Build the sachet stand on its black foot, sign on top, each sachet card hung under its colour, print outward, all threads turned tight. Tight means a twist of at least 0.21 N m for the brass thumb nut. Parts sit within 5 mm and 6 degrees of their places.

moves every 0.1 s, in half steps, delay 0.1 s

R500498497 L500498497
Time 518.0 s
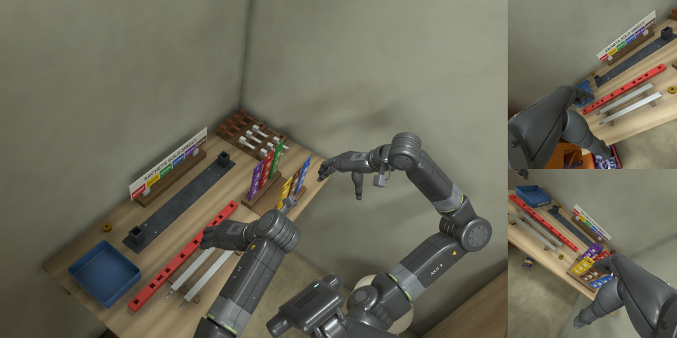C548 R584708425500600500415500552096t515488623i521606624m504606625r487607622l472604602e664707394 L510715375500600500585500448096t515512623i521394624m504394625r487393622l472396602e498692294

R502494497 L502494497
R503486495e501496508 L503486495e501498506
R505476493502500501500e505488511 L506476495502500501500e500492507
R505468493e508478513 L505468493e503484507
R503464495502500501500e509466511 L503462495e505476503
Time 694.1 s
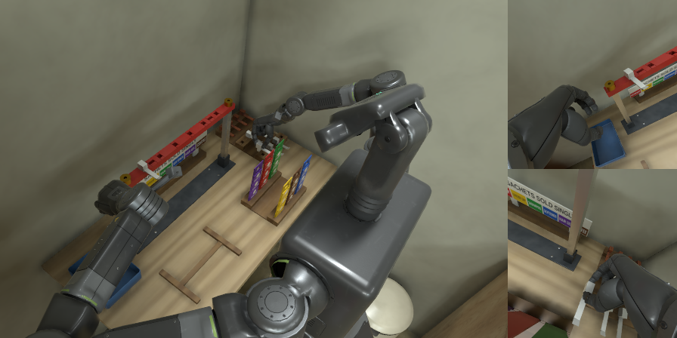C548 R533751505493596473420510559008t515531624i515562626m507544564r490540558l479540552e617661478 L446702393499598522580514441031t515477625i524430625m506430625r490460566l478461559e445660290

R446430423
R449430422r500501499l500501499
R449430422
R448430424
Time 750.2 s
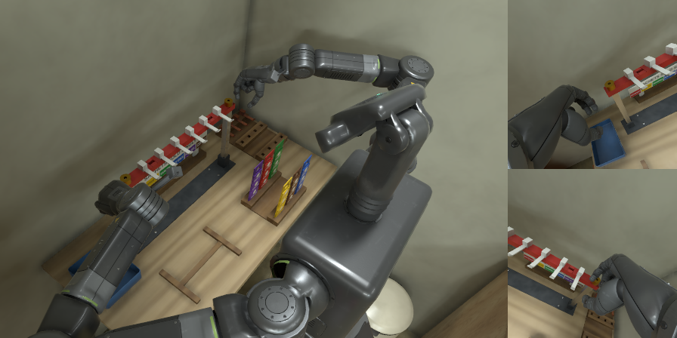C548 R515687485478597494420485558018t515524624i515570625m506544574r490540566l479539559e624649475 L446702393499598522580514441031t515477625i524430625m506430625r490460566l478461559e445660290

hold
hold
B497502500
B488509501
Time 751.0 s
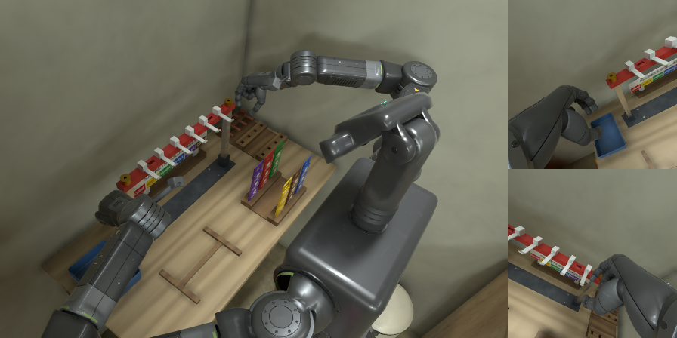C548 R518688472479597494420486558018t515524624i515570625m506544574r490540566l479539559e628649458 L450702379499598522580514442031t515477625i524430625m506430625r490460566l478461559e451660272

B460531502
B468525501
B480515501
hold
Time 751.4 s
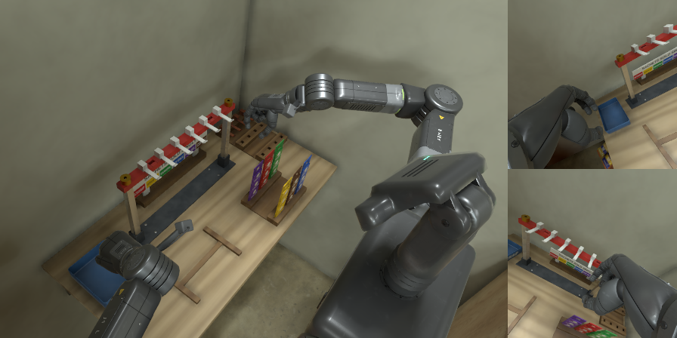C548 R523686450478597495420485558018t515524624i515570625m506544574r490540566l479539559e632649442 L456702357499597523580515442031t515477625i524430625m506430625r490460566l478461559e456660256

hold
hold
hold
hold
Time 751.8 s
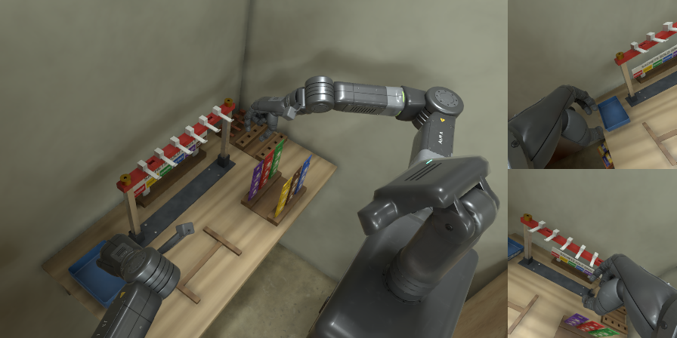C548 R523688452479597493420486558018t515524624i515570625m506544574r490540566l479539559e632649442 L455703359499598522580514442031t515477625i524430625m506430625r490460566l478461559e456660256

hold
hold
hold
hold
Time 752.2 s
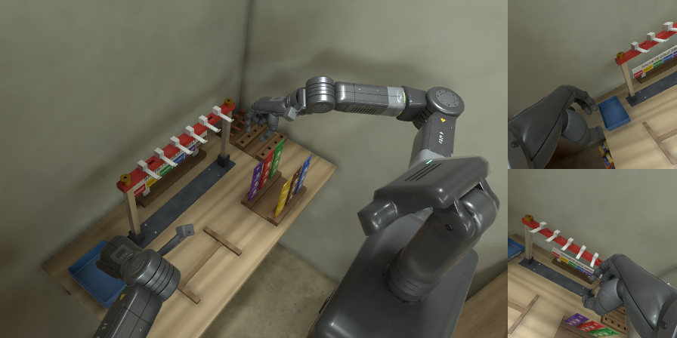C548 R523687451478597494420486558018t515524624i515570625m506544574r490540566l479539559e632649442 L456702357499598522580514442031t515477625i524430625m506430625r490460566l478461559e456660255

Rt500499500i500501500
Rt500494501i500507501m500500506
Rt500483502i500520502m499508528
Rt500472500i503528500m498534546
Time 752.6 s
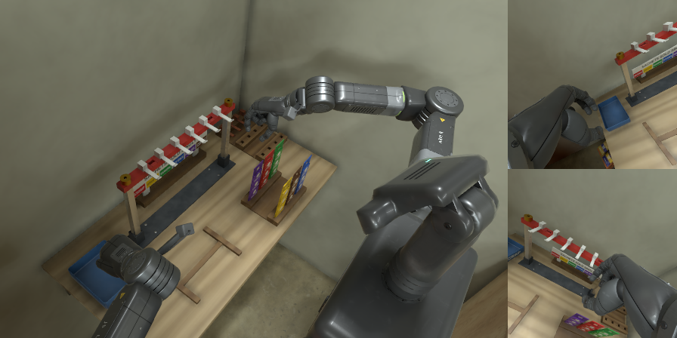C548 R523687451478597494420486558023t515521625i515574626m506543578r490540566l479539559e632649442 L456702358499598522580514442031t515477625i524430625m506430625r490460566l478461559e456660255

Rt500470498i505524498m498558542
Ri504516497m501554523
Ri506509498
Rm502512500
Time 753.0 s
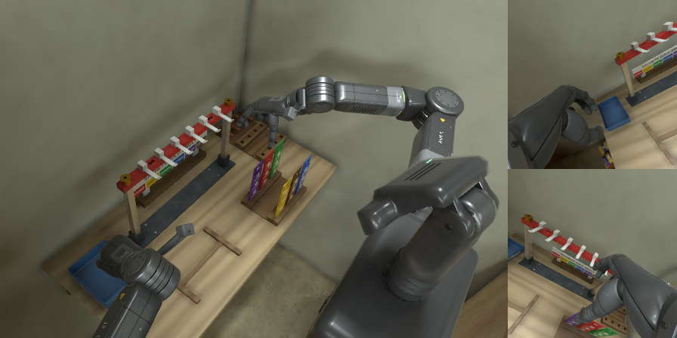C548 R523687451479597494420486558096t515490624i520603625m505599626r490540566l479539559e632649442 L456702358499598522580514442031t515477625i524430625m506430625r490460566l478461559e456660255

hold
hold
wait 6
R501500498t500503501i500497501
R507520508502500497500t500510501i500491501m500494500
